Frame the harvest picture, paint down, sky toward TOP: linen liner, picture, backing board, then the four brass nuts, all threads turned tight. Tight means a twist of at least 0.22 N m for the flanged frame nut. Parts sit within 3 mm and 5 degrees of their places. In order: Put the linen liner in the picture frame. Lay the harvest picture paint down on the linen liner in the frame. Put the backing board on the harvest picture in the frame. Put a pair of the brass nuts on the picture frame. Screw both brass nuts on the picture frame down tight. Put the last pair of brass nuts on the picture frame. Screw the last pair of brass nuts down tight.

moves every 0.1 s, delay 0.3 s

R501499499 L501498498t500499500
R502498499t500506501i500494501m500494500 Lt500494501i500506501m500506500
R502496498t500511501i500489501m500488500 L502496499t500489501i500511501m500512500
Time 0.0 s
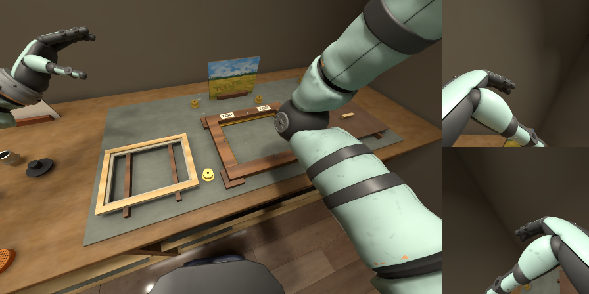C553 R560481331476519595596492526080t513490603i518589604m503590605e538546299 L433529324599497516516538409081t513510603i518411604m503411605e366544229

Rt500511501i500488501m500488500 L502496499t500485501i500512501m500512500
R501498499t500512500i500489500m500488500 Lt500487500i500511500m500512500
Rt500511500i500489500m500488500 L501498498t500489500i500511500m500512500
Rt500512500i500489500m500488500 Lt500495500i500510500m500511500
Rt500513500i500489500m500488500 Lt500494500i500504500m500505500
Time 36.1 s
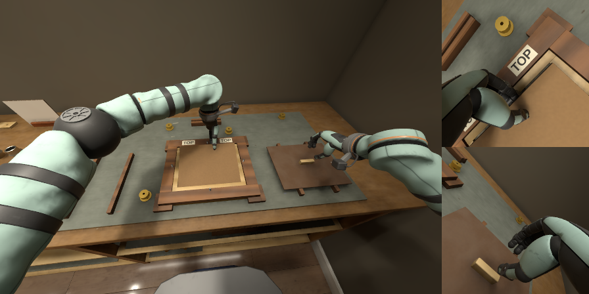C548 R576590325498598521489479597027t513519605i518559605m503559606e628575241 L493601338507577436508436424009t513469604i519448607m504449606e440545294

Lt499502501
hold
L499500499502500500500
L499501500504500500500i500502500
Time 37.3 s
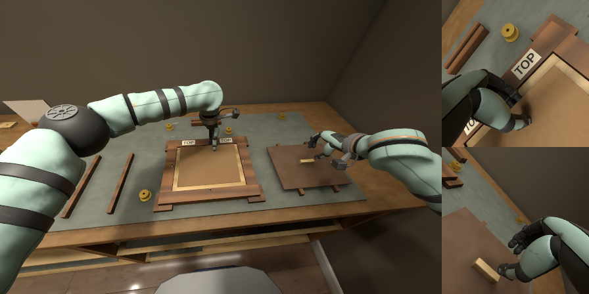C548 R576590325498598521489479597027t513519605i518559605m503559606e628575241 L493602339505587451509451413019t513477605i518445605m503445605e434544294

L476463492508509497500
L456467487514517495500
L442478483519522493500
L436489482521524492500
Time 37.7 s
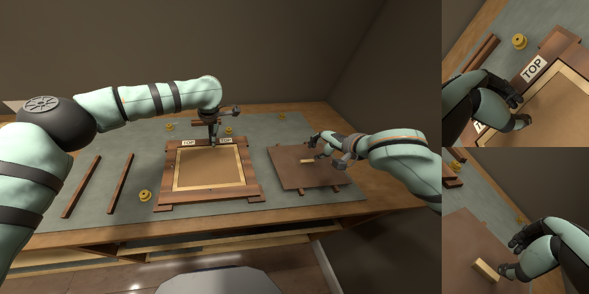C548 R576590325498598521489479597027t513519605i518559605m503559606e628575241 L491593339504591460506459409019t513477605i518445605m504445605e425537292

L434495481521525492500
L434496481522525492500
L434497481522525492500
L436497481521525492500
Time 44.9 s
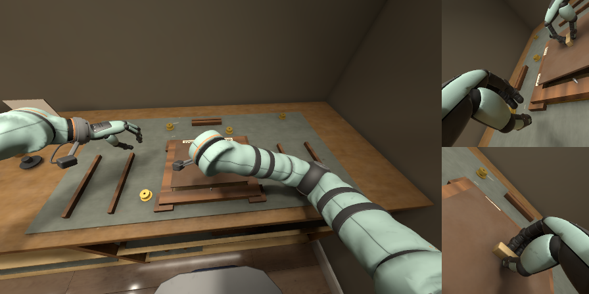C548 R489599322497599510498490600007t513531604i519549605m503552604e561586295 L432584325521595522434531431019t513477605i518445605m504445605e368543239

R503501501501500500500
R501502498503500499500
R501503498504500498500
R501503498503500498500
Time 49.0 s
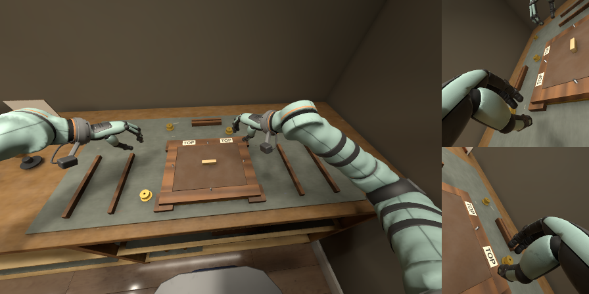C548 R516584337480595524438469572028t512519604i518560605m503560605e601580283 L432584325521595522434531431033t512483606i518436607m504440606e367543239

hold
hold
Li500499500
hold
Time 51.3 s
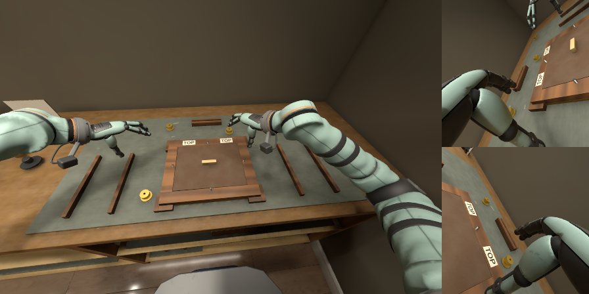C548 R516584337480595524438469572080t513489603i520589604m506590605e601580283 L432584325521595522434531431081t512510603i520411604m505411605e367543239

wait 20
R499502506499500499500t500505501i500495501m500495500 L503502511499498501500t500489502i500505501m500505500
R497506516498501498500t500511501i500490501m500489500 L506506525498495502500t500483502i500510501m500511500
R494511528496502497500t500511501i500488501m500489500 L509512542496492503500t500483501i500512500m500512500
R492514537495503496500t499513500i500488500m500489500 L511515556495489504500t500488500i500512500m501512500
R492515541495503495500t499512500i500489500m500488500 L513516562495487505500t500496500i500511500m501512500
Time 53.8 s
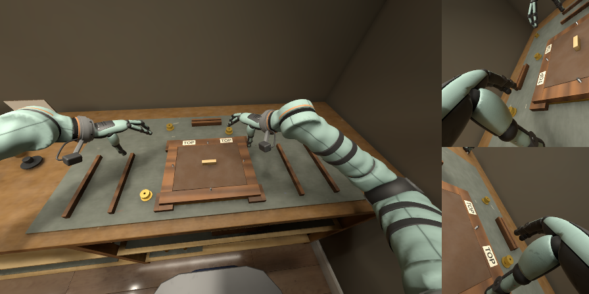C548 R515586341481596522438471573078t513494604i520584605m506585605e599580285 L433585331519596521436529429074t512502604i520416605m505415605e369546245

R492514540495503495500t500511500i500490500m500488500 L513514562495487505500t500495500i500506500m500510500
R492512538495503496500t500506500i500498500m500497500 L512512559495488504500i500505500m500505500
R493510535496503497500t500502500i500499500m500499500 L511510553496489504500t500498500i500501500m499500500
R494507526497502497500t500502500i500499500m500498500 L509507541497491504500t501494500i500503500m500501500
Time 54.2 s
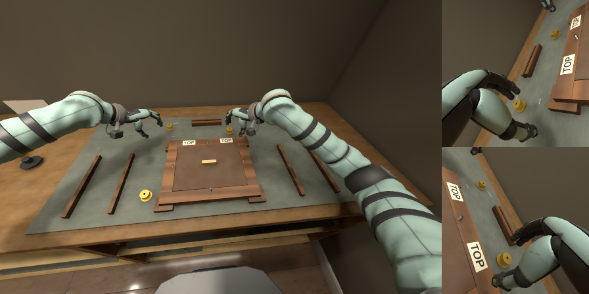C548 R511593358489598514439482577049t512508604i520570606m506571606e587578292 L437593356511598515448518417049t512492605i520430605m506430605e383553267

R496504517498502498500t501509499i500494499m500493499 L506504527498493503500t501500500i500501500m500501500
R498501508t500501500i500499500m500499500 L503501513t500496500i500503500m500503500
Rt500508499i500496499m500496499 Lt500501500i500501500m500502500
Rt500497500i500501500m500501500 Li500501500m500501500
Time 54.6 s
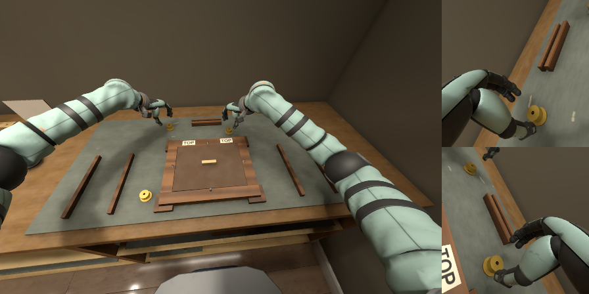C548 R509597370493599508441490580042t513512604i520567605m506567605e576575297 L441597374505599509459510410042t513487605i520432605m505432605e400555281

Rt500497500
hold
hold
L501498499
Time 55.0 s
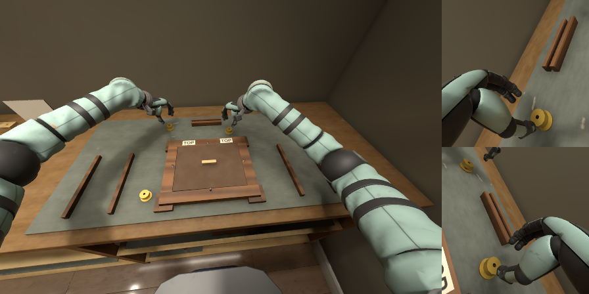C548 R509597371494599509441489580039t513514604i520566605m506566605e576575298 L441597376504599510460511409042t513487605i520433605m505433605e401555282

L502498498
hold
hold
hold
R501507499498500498500 L500507499498500501500
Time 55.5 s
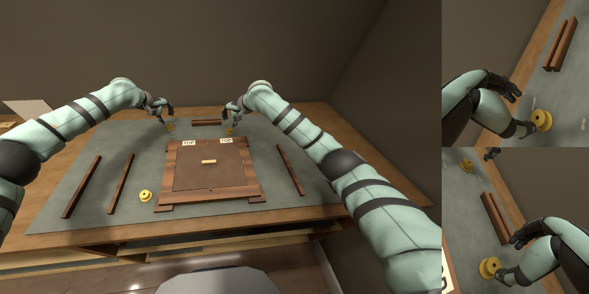C548 R509597371494599509441489580041t513512604i520566605m506566605e576575298 L441597376504599510460511409042t513488605i520433605m505433605e401555282

R501515500496500497500 L501516499496500502500
R500520500495500497500 L501521500495500502500
R500520500496500497500 L501521500494500503500
R500515499497500497500 L501515499
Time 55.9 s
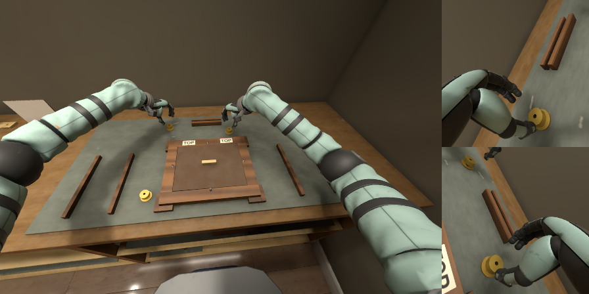C548 R509601371496600505441493581041t513512604i520566605m506566605e574575298 L441601376503600507459507409042t513488605i520433605m505433605e403557283

R501508499498500498500 L501508498498500501500
R501502498
hold
hold
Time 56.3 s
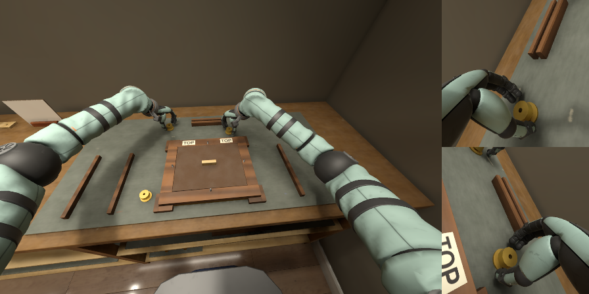C548 R509608371500600500441500581041t513512604i520566605m506566605e572576298 L441608376500600501459501409042t513488605i520433605m505433605e407559285

hold
Rt500505500i500495500m500495500 Lt500495500i500505500m500505500
hold
R500498499t500505500i500495500 Li500505500m500505500
Rt500504500i500495500m500495500 Lt500496500i500505500m500505500
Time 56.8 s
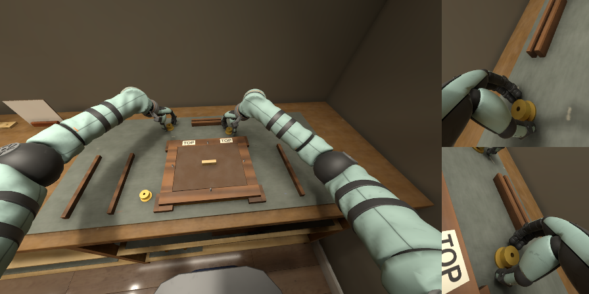C548 R509609371500600500441500581041t513512604i520566605m506566605e572577298 L441609376500600500459500409042t513488605i520433605m505434605e407559285

Rt500504500i500496500m500495500 Lt500496500i500505500m500505500
Ri500496500 Lt500496500i500505500m500505500
Rt500504500i500495500m500495500 Lt500495500i500505500m500505500
Rm500495500 Lt499500500i500505500m500505500
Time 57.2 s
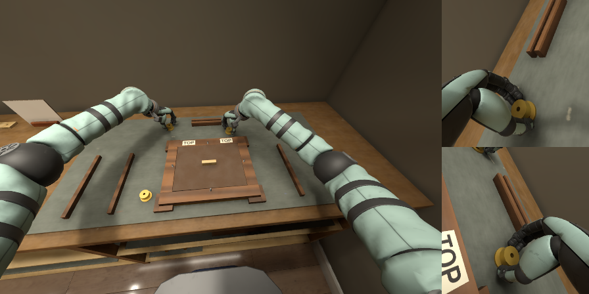C548 R509609371500600500441500581028t513518604i520559605m506559605e572576298 L441609376500600500459500409029t513482605i520441605m505441605e407559285

Rt500499500i500496500m499500500 Lm501500500
Rt500502500i500499500m500499500 Lt500494498i499502499m500502499
Rt500508498i499498499m500497498 Lt501487497i499503499m500503498
Rt501514497i499496499m500494498 Lt502483495i499504498m499506497
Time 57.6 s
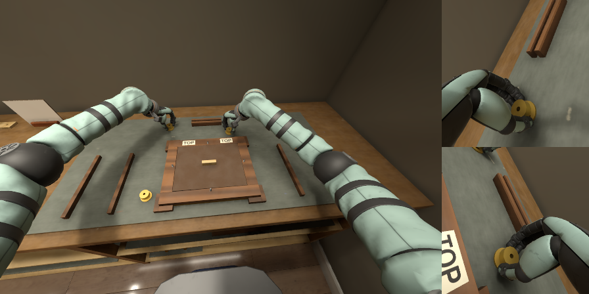C548 R509609371500600500441500581023t513519605i520555605m506556606e572576298 L441608376500600500459500409024t513482605i520445606m505445606e407559285

R500493499t501510498i499497499m500496499 L500493498t502485496i499506498
R500482499t501510498i500496499m500495499 L500484498i499507498m500507498
R502469493500493500500i499495499 L502472495500497500500t501489498i499506499m500506498
R504459483500482500500 L503461488500493500500t500491498i500505499
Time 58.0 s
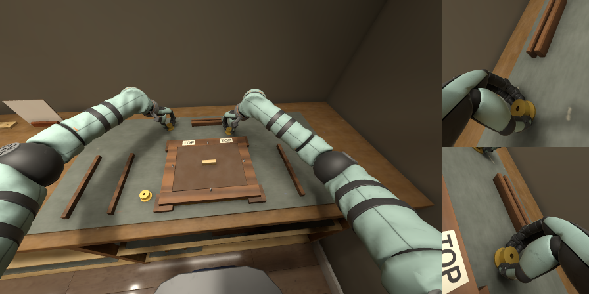C548 R509608371500600500441500581021t513521604i520555605m506556605e572576298 L441608376500600500459500409022t513478604i520444605m505444605e407559285

R506464474500471500500t501511497i499494498m499494497 L507463476500487500500t500490498e481473492
R509479467500461500500t501512497m499493497 L511476462500478500500t501488497i499506498
R510491463500456500500t501513497i499493498 L513489454500472500500t501486497m500507498
R510496463499454500500 L514495452499471500500i499506498
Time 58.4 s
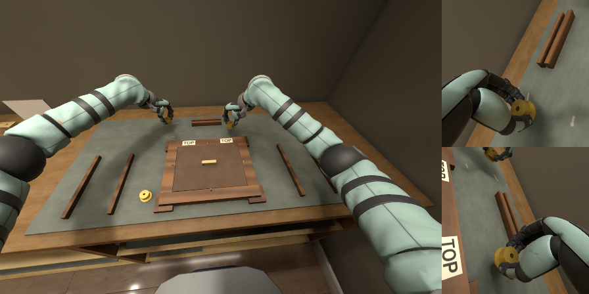C548 R510594365500600500423500564021t513521604i520555605m506556605e576571299 L443595371500600501469501405022t513478604i520445605m505444605e401550282

R509498463499454500500i499494499e499502500 L515498451499471500500
R509499463499454500500e497501501 L515498451499470500500
R509500462499454500500e496497502 L515499451499470500500
R509500462499454500500e496494503 L515501451499470500500
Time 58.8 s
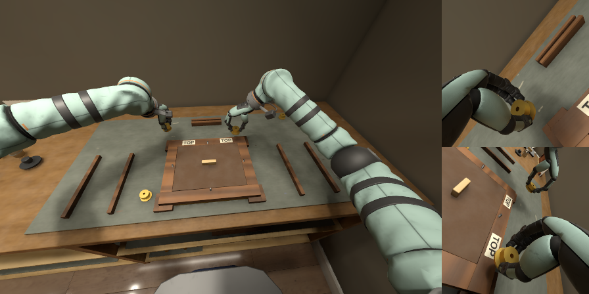C548 R515592349500600501400500502021t513521604i520555605m505555605e580572297 L449592351500600501512501401021t513478605i520445605m505444605e394541278

R509501464499456500500 L514501453499472501500
R508502467499459499500 L513502456499474501500
R506501473500467499500 L510501465499478501500
R504500481499477500500 L506500476499485500500
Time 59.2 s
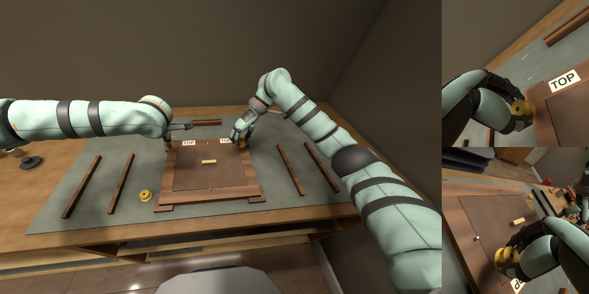C548 R518593336500600501416500446021t513522604i520555605m505555605e580571298 L454593333501600501549500413021t513478605i520445605m505444605e398535280

R502499488499487500500 L504499485499491500500
hold
hold
L500498499
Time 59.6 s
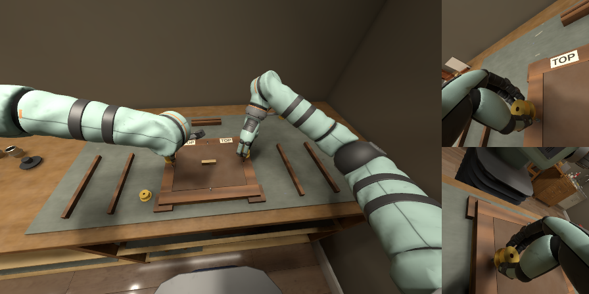C548 R520593326500600501447500416021t513522604i520555605m505555605e581568299 L458594320501600501571500429021t513478605i520445605m505444605e406527283

R500498499500499500500
hold
R500499498500500500500
R500501498 L500500499
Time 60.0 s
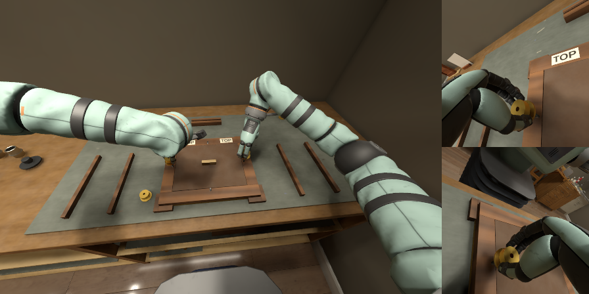C548 R521593325500600500449500414021t513522604i520555605m505555605e581567299 L458594319500600500572500431021t513478605i520445605m505444605e407526283

R500504498 L501504499
R500507498 L501507499
R500508498 L501509499
R499507499 L500508499
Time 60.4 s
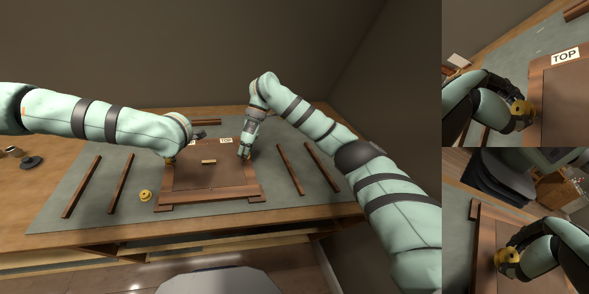C548 R521594325500600500449500414021t513522604i520555605m505555605e581567299 L458594319500600500572500431021t513478605i520445605m505444605e408526283

R499505499 L500505499
R500503498 L500503499
R501501498
hold
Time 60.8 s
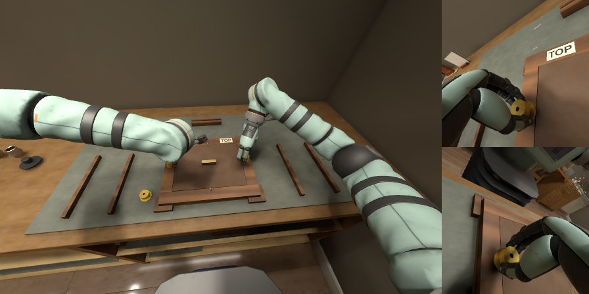C548 R520598325500600500449500414021t513522604i520555605m505555605e580571298 L459598319500600500572500431021t513478605i520445605m505444605e408529284

R500499500t500513497i499493498m500495499 L500499499
R499499500
R499499498 L499499498
L499500498
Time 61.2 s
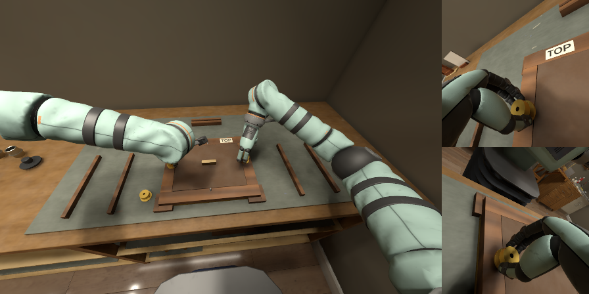C548 R521599325500600500449500414021t513522604i520555605m505555605e581571298 L459599319500600500572500431021t513478605i520445605m505444605e408529285

R500499499m500493498 L500500499
R500500499 L501500499
hold
hold
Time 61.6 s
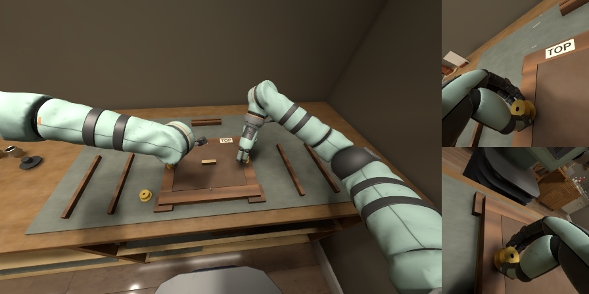C548 R520600325500600500449500414021t512522604i520555605m505556606e580571297 L458600319500600500572500431021t513478605i520445605m505444605e408529284

L500498499
hold
R500499499 L500499499
R500501499 L499501499m500508497
R500502499 L499502498
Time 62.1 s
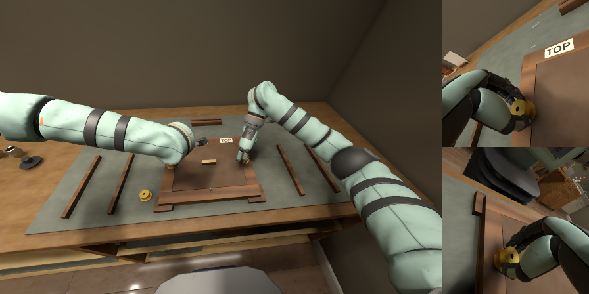C548 R520600325500600500449500414021t512522604i520555605m505555606e580572297 L459600319500600500572500431021t513478605i520445605m505444605e408530285

R500501499500501500500 L499501498501501500500
R500500499500503500500 L499499499500503500500
R500500499500504500500 L500499499500504500500
R500500499500507500500t503513496i499494498m500494497 L500499499500507500500
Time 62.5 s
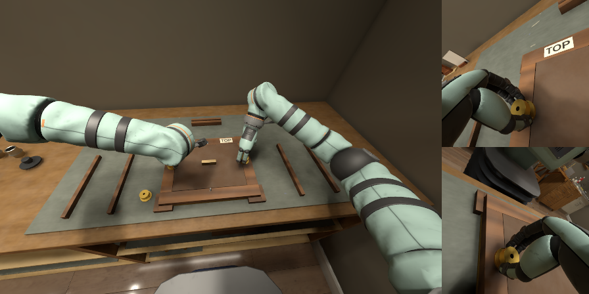C548 R520601325500600500448500414021t512521604i520554605m505555606e580572297 L458601319500600501572500430021t513478605i520445605m506444605e408531285

R500500499500511500500e502510496 L500499499500511500500
R500500499500522499500 L500499499500521500500
R500500499500538499500 L500499499500537500500
R500499499500548500500e523523478 L500499498500548500500
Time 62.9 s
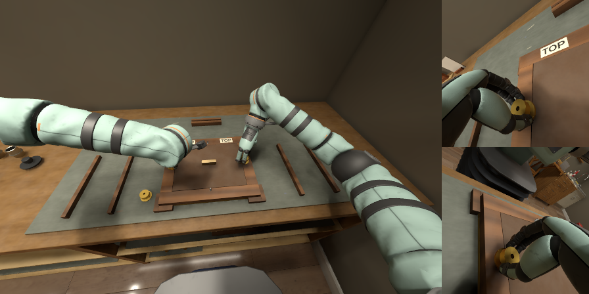C548 R520601325500600500439500420021t512521604i520554605m505555605e582575296 L458601319500600500564500423021t514478605i520445605m506444605e405532284

R500499499501552501500 L500499498500552500500
R500500499501553500500 L500499499500553499500
R500500499500553500500e519513480 L500499499500553499500
R501499500500552501500 L500500499500552499500
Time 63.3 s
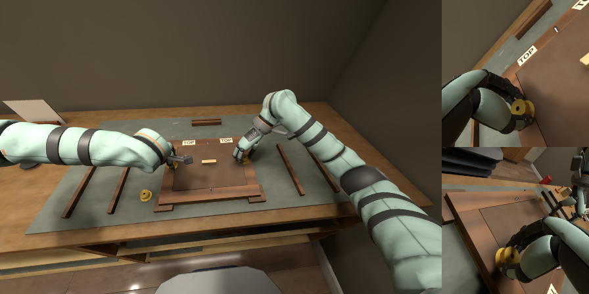C548 R520601325501600500407501464021t512522604i520554605m505555605e588581290 L459601319499600499514500401021t514478605i520445605m505444605e394539277

R501499499500551501500 L500500499500551499500
R501500499500550501500e504502496 L500499499500550499500
R500500499501550501500 L500499500500549499500
R500499499501551500500 L500499500500550499500
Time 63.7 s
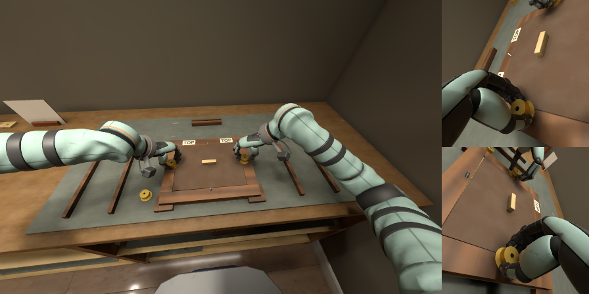C548 R520601326501600500413501550021t512522604i520555605m505556605e599586281 L459601319499600500432499427021t514478605i520445605m505444605e381542265

R500499499500552500500e481493517 L501499500500552499500
R500500499500552500500 L501499499499552499500t498487496
R500500498500552500500e474473529 L501499499499552499500
R500499498500546500500e479450533 L501499499500547500500
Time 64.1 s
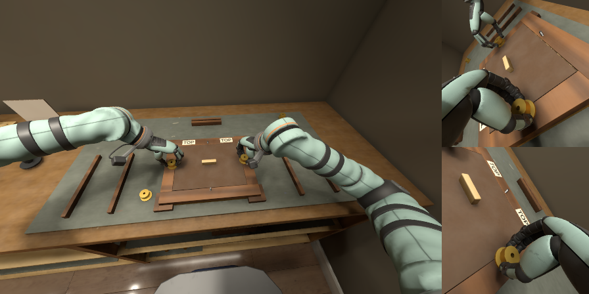C548 R520601326500600499472501596021t513522604i520555605m505556605e595584285 L458601319499600501400499494021t515478605i521444605m505445605e384548269

R500499499500532499500e485448526 L501498499500533500500
R501499499500522499500e488458516 L501498498500521500500
R499499498500517500500e488455513 L501499498500516501500
R498500496499515500500e480424513 L501499499500516501500
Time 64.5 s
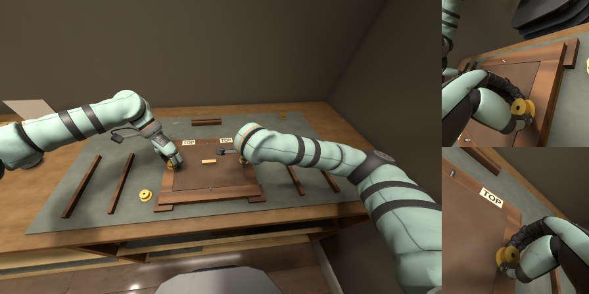C548 R520601325499600500531500595020t512522604i520555605m505556605e588572295 L458601319500600501415500552021t515478604i521444605m505445605e393551277

R498500496499515500500t503511498i499492498e465393506 L501498499500516500500
R500500497499516500500e448393494 L500498499500515500500
R502497499500512501500e456427487 L500498499500511500500
R502497500
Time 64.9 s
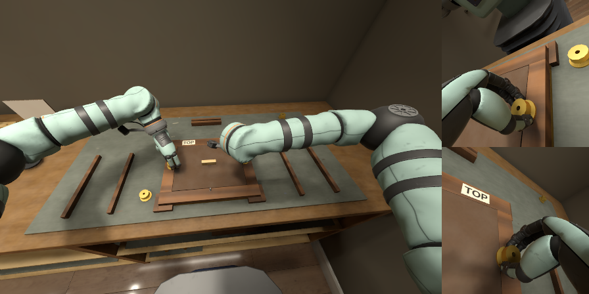C548 R520602325500600500554500584020t512524603i520556605m505557605e581546301 L458601319500600501431500573021t515478604i521445605m505445605e398551281

hold
hold
Rt502511497i498493498 L501498499500499501500t498488497i499505499m500506498
R500499499500498499500t501505499i499497499m500498499 L501498499500498501500t499495499i499502500m500503499
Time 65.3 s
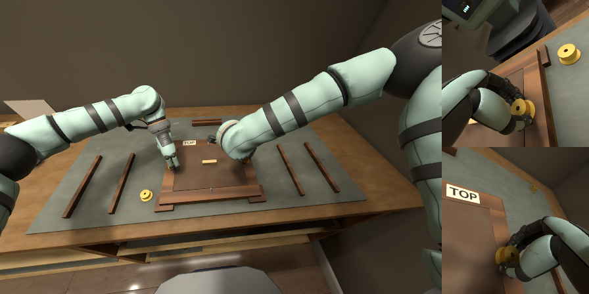C548 R521602326499600501565500576020t513522604i520555605m505555605e566515298 L459602319501600500441500581021t514478604i521445605m505445605e402551283

R500498499500496500500t499500500i500501500m500501500 L501498499500496500500t500501500i500499500m500499500
R500498498500495500500t500499500 L501499499500495500500t500501500
R501499499500492500500t500498500i500502500m500502500 L501499499500492500500t500502500i500498500m500498500
R501499499500485500500t500498500i500502500m500502500 L501498499500485500500t500502500i500498500m500498500
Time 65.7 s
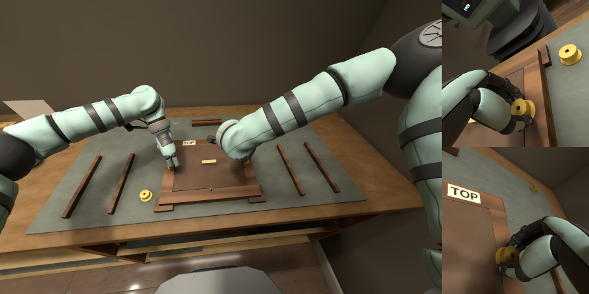C548 R521602326500600500564500577021t513522604i520555605m505556605e566515298 L458601319500600500439500580022t514479605i520444605m505444605e402551283

R500499499500470500500t500496500i500504500m500504500 L500499498500470500500t500503500i500496500m500496500
R500499499500456500500t499496500i500504500m500504500 L500499498500456500500t500503500
R501499498500450500500e552519488 L501498499501449500500m500497500e468494475
R501498498500448500500t500499500 L501498499501448500500t499501500m500498500
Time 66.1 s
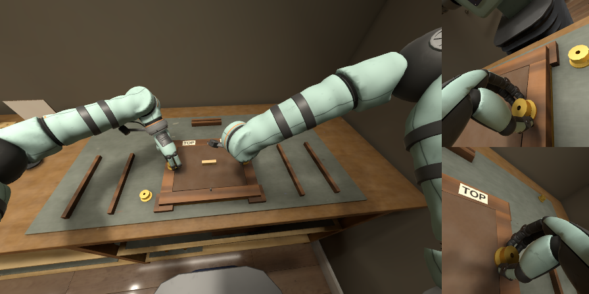C548 R520602325500600500540500591027t513519604i520559605m505559605e574517297 L459602319499600500420500560028t514482605i521441605m505441605e396552279

R501498499500447501500 L500499499500448499500i499499500
R501499500500448501500e533506482 L500499499500449499500e489493487
R501499499500454501500 L500498499501455499500e490479487
R500498499500460501500 L499498499501461499500
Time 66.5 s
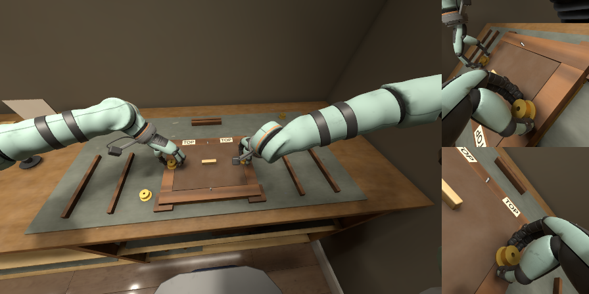C548 R520601325501600499465501594033t513516604i520561605m505562605e595524291 L458601319499600500401499487033t513484605i521439605m505438605e384547268

R500498499500464501500 L499498499500464500500
R500499501500466500500e502505501 L500500499500465500500
R499498501501466500500e507527504 L500499499500466500500
R500499499500465500500 L501498500501465500500
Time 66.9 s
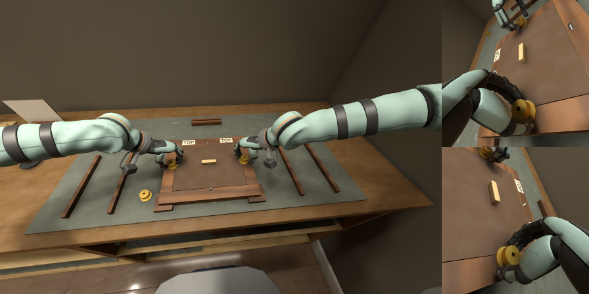C548 R521601325501600499417501555033t513516604i520562605m505562605e599521287 L458601319499600500427499431033t513484605i520438605m505438605e381539265

R501499498500458500500 L501498500501458500500
R500498498500451501500 L500498500500451500500
R499499498499448501500 L500499499500448500500
R499499498500447500500 L500498499500447500500
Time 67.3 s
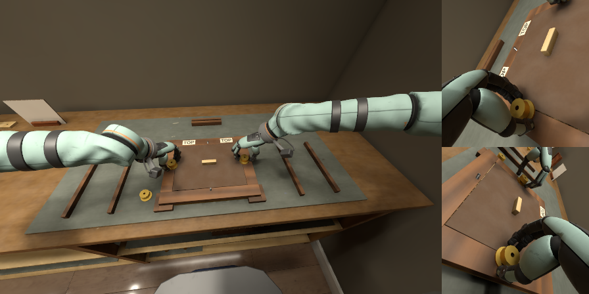C548 R521601326502600500400502503033t513516604i520562605m505562605e601533289 L458601319500600500475500403033t513484605i520438605m505438605e385540269

R499498498500447500500 L500498499500447500500e547479529
R500498498500451500500e463515519 L500498498500451501500
R500498499500470499500 L500498498500469502500
R500499499501490499500 L500498498
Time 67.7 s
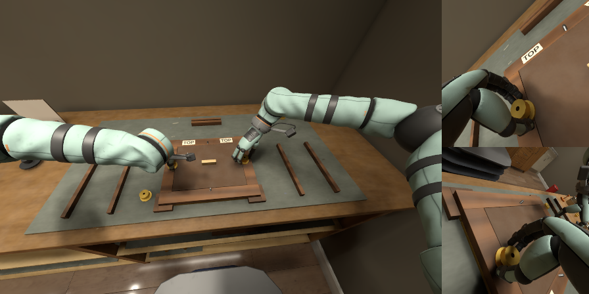C548 R520601325500600500421500438033t513516604i520562605m505562605e594542295 L458601319501600500542499409033t513484605i520438605m505438605e396537279

R499498498501498499500 L500498498500498500500
hold
L499499499
hold
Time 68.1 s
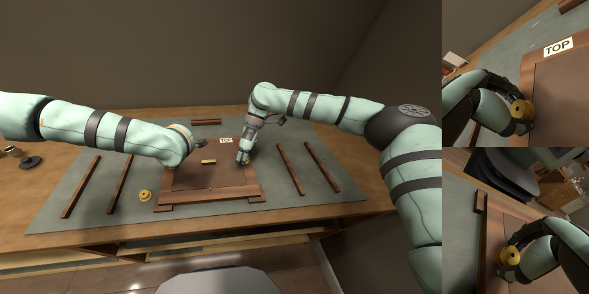C548 R520601325499600500449500414033t513516604i520562605m505562605e584545300 L458601319500600501572501431033t513484605i520438605m505438605e409529285

hold
R500499499500502500500t500506500i500495500m500495500 L500499499499501500500t500494500i500505500m500505500
R500499498500503500500 L500499499499502500500
R500499498500503500500i500495500 L500498499500503500500m500505500
